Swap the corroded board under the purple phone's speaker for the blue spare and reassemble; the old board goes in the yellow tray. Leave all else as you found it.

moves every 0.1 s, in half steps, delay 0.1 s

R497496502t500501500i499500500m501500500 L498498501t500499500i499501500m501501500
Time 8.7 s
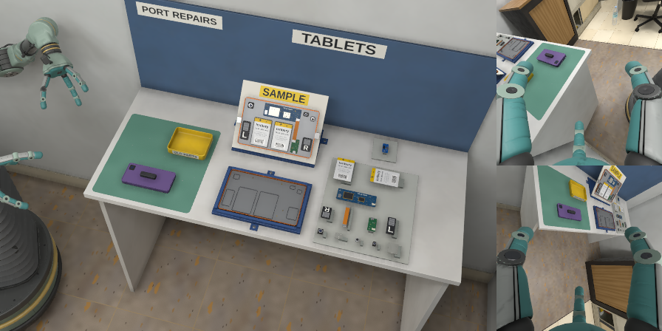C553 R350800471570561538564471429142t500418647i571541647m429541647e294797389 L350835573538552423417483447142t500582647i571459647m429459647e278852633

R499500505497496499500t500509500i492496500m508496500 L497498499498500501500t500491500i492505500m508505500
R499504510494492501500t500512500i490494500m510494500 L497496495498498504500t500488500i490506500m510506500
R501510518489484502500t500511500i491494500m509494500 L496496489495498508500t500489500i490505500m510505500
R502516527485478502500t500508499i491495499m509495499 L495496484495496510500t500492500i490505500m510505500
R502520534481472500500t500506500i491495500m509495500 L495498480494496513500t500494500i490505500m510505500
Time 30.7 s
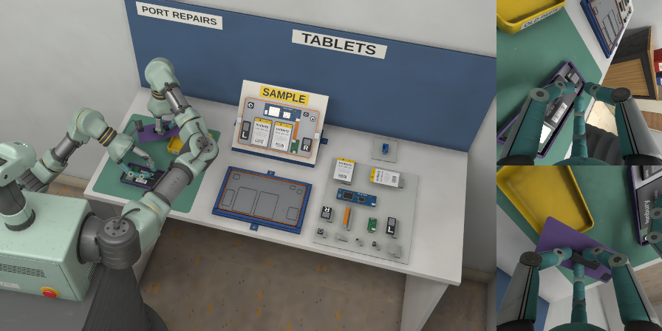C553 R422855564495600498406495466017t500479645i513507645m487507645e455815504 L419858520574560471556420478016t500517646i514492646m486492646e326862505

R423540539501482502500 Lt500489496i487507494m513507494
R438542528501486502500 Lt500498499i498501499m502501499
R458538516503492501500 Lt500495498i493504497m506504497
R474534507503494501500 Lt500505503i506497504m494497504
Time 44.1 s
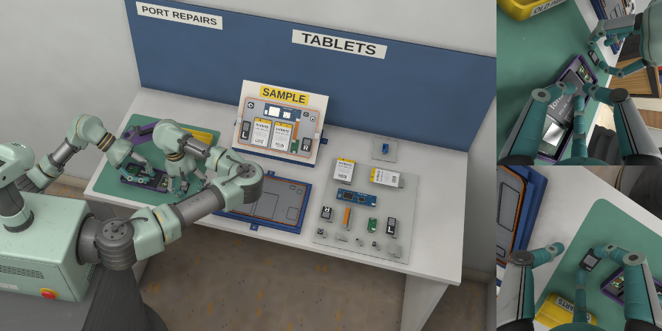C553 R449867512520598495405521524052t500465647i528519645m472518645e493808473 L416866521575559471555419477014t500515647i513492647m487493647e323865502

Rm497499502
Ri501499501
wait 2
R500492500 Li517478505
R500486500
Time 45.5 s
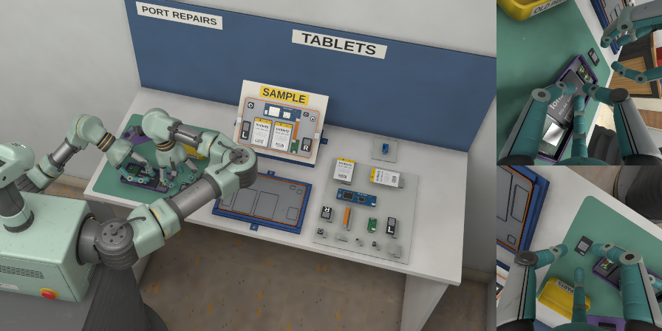C553 R441857514523597494406524525039t500473646i524514645m476514646e487797482 L416866521575559471555419477013t500515647i513492647m487493647e323865502

R443504514499502494500t500499501i501501501m499501501e451498551 Le503514489
R458510511i501501501 Li516478505
R474510507499502498500i502501501
R486510504
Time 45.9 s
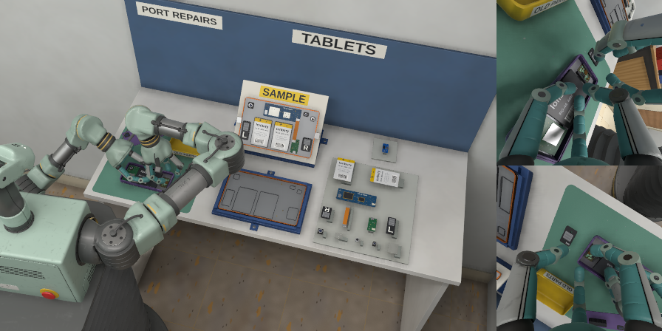C553 R433858516526596493407527526040t500472647i524514647m476514647e480797489 L416866521575559471554419477013t500515647i513493647m487493647e323866502

R494508501t500499500
hold
hold
hold
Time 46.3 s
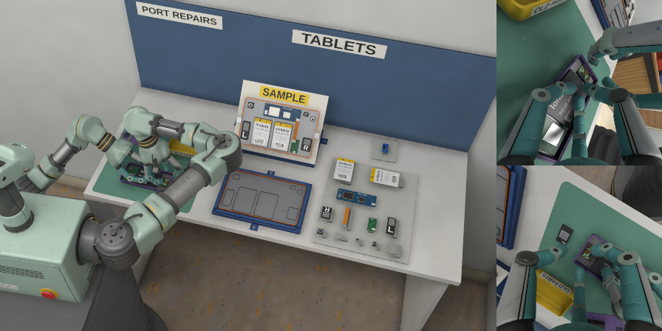C553 R432859516526596492407527526041t500471647i525514647m476514647e479798490 L416866521575559471555419477013t500515647i513493647m487493647e323866502

R500512500
R500526500501498497500
R500534500
R499532498
R500526500500500500500
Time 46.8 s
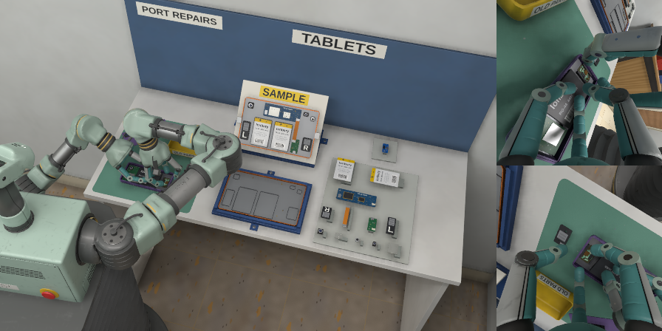C553 R432863516527596493408528526041t500471647i525514647m476514647e479801490 L416866521575559471555419477013t500515647i513493647m487493647e323866502

R500520500
R500514500 Lm484472504
R500508500t500504500i496498500m503498500
R500506500t500503499i497498499m504498499
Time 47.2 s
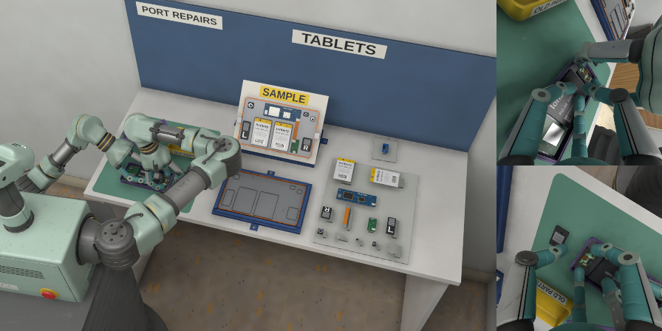C553 R432866516527596493408528526041t500471647i525514647m476514647e479803490 L416866521575559471555419477013t500515647i513493647m487493647e323866502

Rt500505499i494497498m506496498
Rt500504499i494497498m506496498
Lm485472505
Li516479505
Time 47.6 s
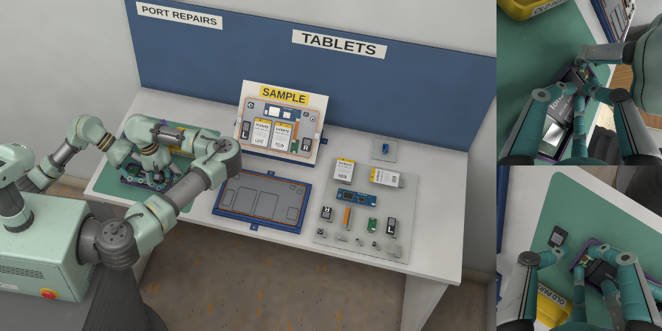C553 R432867516527596493407528526031t500477646i521512646m479511646e479804490 L416866521575559471555419477014t500515647i513493647m487493646e323866502

R500500500t500502500i495498499m505498499
Rt500498501i500501501m500501501
hold
hold
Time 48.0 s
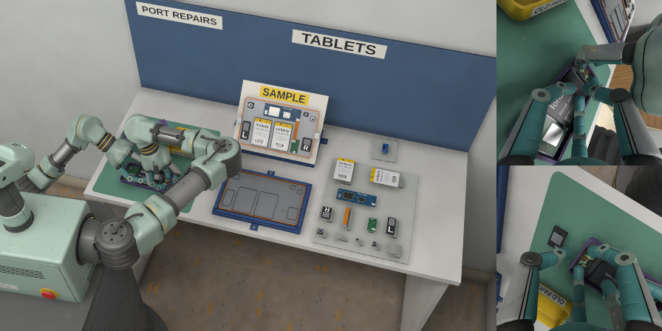C553 R432867516527596493407528526030t500477646i521511646m479511646e479804490 L416866521575559471555419477014t500515647i513493647m487493646e323866502

Rm499502500
hold
hold
Lm486472506
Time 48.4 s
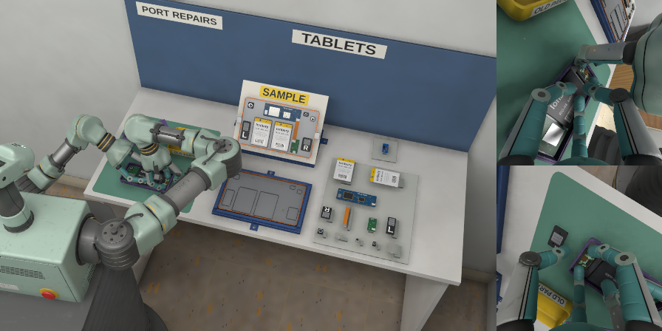C553 R432867516527596493407528526032t500476646i521512646m479512646e479804490 L416866521575559471555419477014t500515647i513492647m487493647e323866502

Ri501502501
R500498500
R500494500
R500486500m500501501
R500480500 Li515479505
R499474498i500499499m501499500
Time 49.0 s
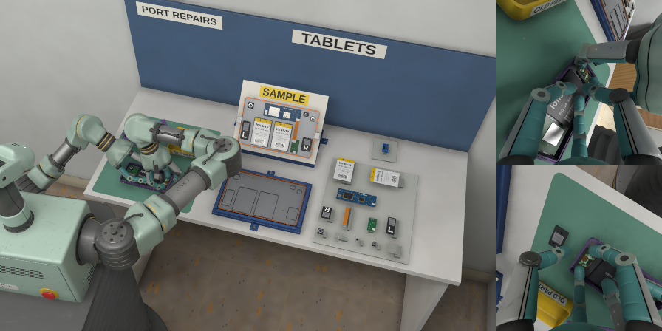C553 R432865516527596493408528526034t500476646i521513647m478513647e479802490 L416866521575559470555419477013t500515647i513493647m488493647e323866502

R499470498
R498466501
R498464501 Li514479505m485471505
R500474500
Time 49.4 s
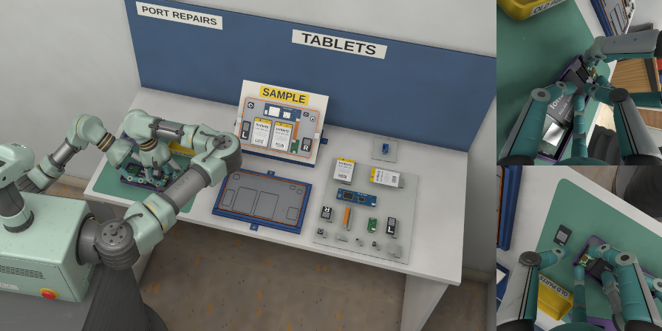C553 R432860516527596493408528526033t500476646i521512646m479512647e479798490 L416866521575559470555419477013t500515647i513493647m488493647e323866502

hold
hold
hold
R509490506500506500500
R521484515500510500500
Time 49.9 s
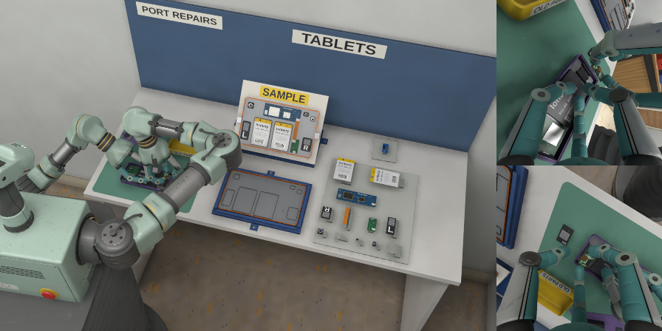C553 R432859516527596493408528526033t500476646i521512646m479512647e479796490 L416866521575559470554419477013t500515647i513492647m487493647e323866502

R536478529500520500500e513492487
R548482541500528500500e513496487
R554484554500536500500e508500493 Li513480506
R555488565500540500500
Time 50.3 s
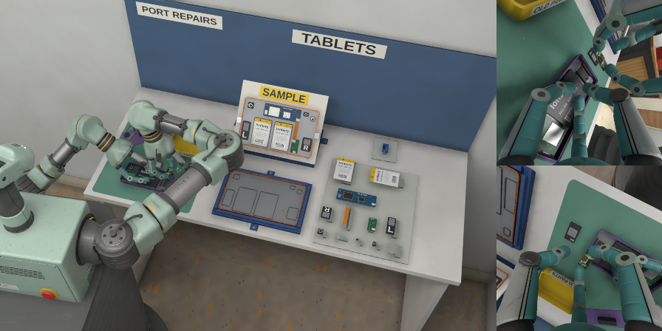C553 R438856521526596490411528536033t500476646i521512646m479512647e481795488 L416866521575559471554419477013t500515647i513493647m488493647e323866502

R548492572500540500500 Li513480505
R541496576500542500500 Lm485471504
R531500579502542499500
R525500583502542499500
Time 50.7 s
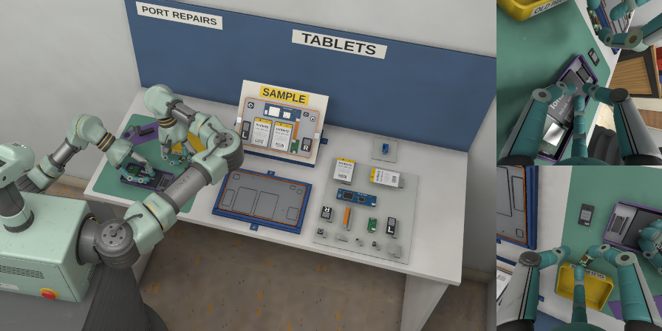C553 R446855532522596483422528556033t500476646i521512646m479512647e478795490 L416866521575559471555419477013t500515647i513493647m487493647e323866502

R514504581502538499500
R506506576502534499500
R501508563502528499500
R496510551502522499500
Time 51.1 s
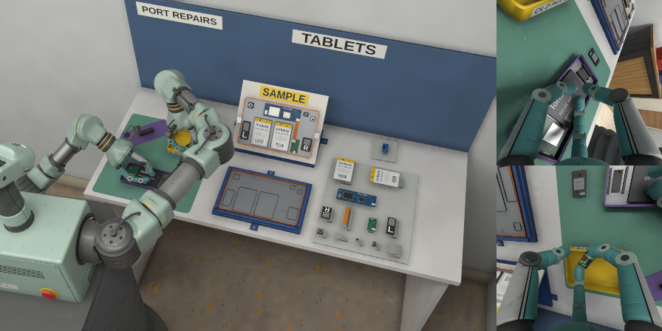C553 R448855545518596479436528572033t500476646i521512646m479512647e470796497 L416866521575559471555419478013t500515647i512493647m487493647e323866502

R495510534500514500500 Lm486471505
R495508519500508500500
R498504508 Lm486471504
R499502503
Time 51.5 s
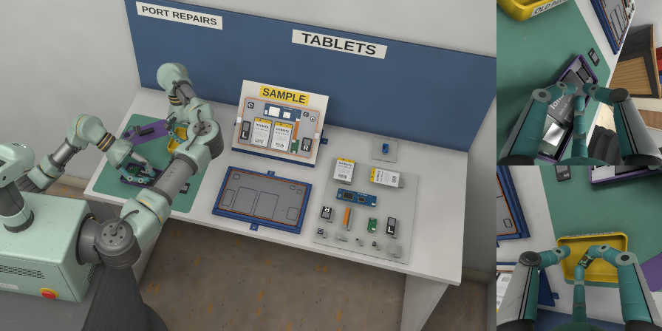C553 R447857551517596477442528577033t500476646i521512646m479512647e465797500 L416866521575559471555419478013t500515647i512493647m487493647e323866502

Lm487471504
Li514480504
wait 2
R500512500
R500526500
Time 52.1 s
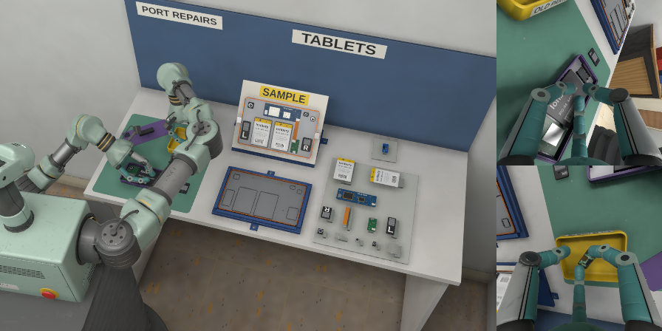C553 R447857551517596478442528577033t500476646i521512646m479512647e465797500 L416866521575559471555419477014t500515647i513492647m487493646e323866502

R500538500
R498540501
R498532501 Li513481505
R499526498
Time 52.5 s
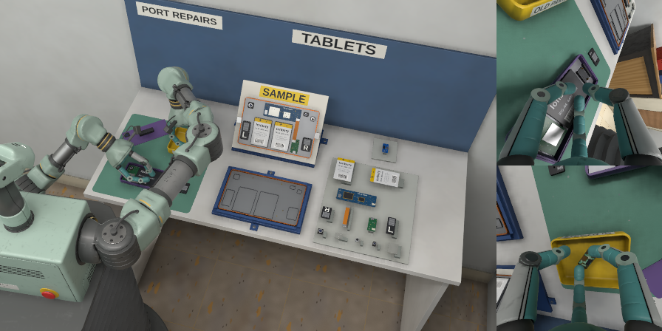C553 R447863551517596478442528577033t500476646i521512646m479512647e465801500 L416866521575559471555419477014t500515647i513492647m487493646e323866502

R500516500
R499512498t500495500i504502500m496502500
R500506500t500494500i505503500m495503500 Lm487471505
hold
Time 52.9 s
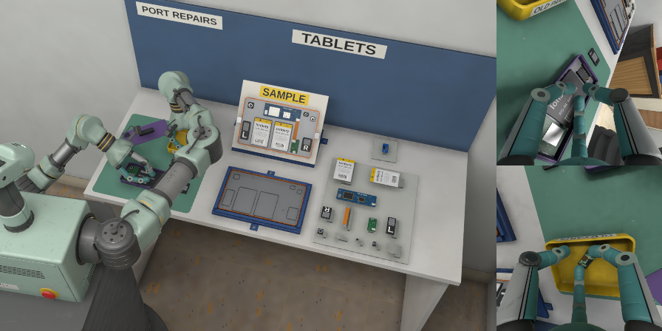C553 R447866551517596478442528577037t500473646i523513646m478513647e465803500 L416866521575559471555419477014t500515647i513492647m487493646e323866502

Li512481505
Rm498501500
Rm498501500
hold
Rm498501500
hold
R500498500
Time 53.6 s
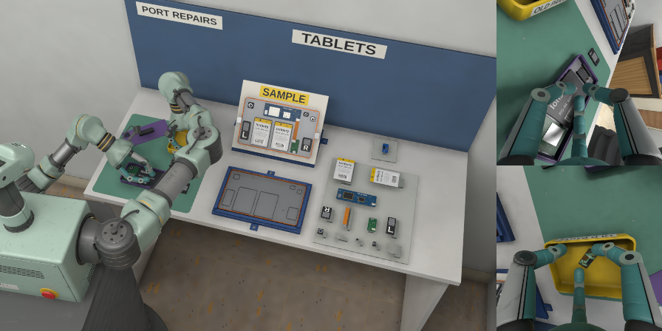C553 R447866551517596478442528577045t500470646i526515646m473515646e465803500 L416866521575559471555419477014t500515647i513492647m487493646e323866502

R500496500
R500492500
R499484498m501500500 Lm487470505
R499476498
R499466498
R500456500 Li511482505
